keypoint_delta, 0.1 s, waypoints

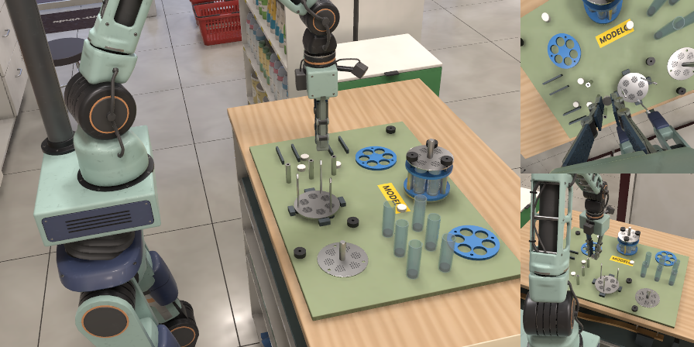R 89 690 1135, 1 100 1, 3 1 -100, 18. Base. Camera 832, -4 56 83, 100 7 0

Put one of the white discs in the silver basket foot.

R497491474500500490500499506 B500500500
